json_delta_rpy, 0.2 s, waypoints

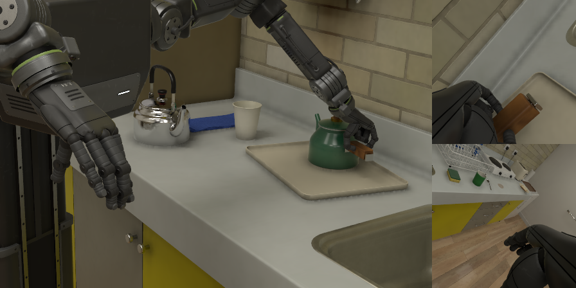R 447 -390 336, 0 0 -100, 100 0 0, 81, tips 13 -10 103, 18 89 104, 3 90 105, -11 90 102, -24 88 86. L 364 670 74, 0 1 -100, -61 -79 0, 12, tips 14 -22 91, 15 -56 92, 5 -38 52, -9 -36 47, -19 -35 43. Base. Camera 947 -929 626, -51 80 -31, 84 54 4

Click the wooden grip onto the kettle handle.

{"right": {"position": {"x": -0.5, "y": 1.4, "z": 0.7}, "rotation": {"roll": -0.1, "pitch": -0.1, "yaw": 0.0}}, "left": {"position": {"x": -2.9, "y": 1.7, "z": -7.3}, "rotation": {"roll": -0.6, "pitch": 0.2, "yaw": 0.9}, "grip": 0.00, "thumb": {"thumb_x": 2.6, "thumb_y": -24.5, "thumb_z": -13.8}, "index": {"index_x": 5.7, "index_y": 25.4, "index_z": -17.0}, "middle": {"middle_x": 0.0, "middle_y": 0.0, "middle_z": -0.1}, "ring": {"ring_x": -0.1, "ring_y": -0.1, "ring_z": -0.2}, "little": {"little_x": 0.2, "little_y": 0.0, "little_z": -0.1}}, "base": {"forward": 0.4, "left": 0.0, "turn_left": 0.0}}
